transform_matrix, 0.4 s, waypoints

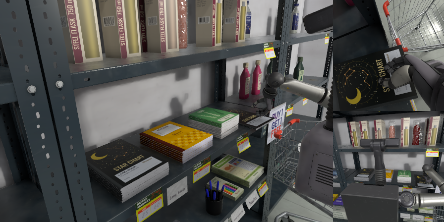R 453 -379 60, 82 7 -57, -49 -45 -75, 26, tips 12 20 105, 18 59 105, 3 59 105, -10 59 102. Base. Camera -46 730 459, 68 -65 -32, -70 -71 -5
matrix: 0.309 -0.489 0.816 0.453 -0.889 -0.454 0.065 -0.379 0.338 -0.745 -0.575 0.060; gripper: 0.026; thumb: 0.012 0.020 0.105; index: 0.018 0.059 0.105; middle: 0.003 0.059 0.105; ring: -0.010 0.059 0.102
base: 0.000 0.000 0.000

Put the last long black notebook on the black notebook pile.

matrix: -0.064 -0.529 0.846 0.367 -0.998 0.033 -0.055 -0.388 0.001 -0.848 -0.530 0.037
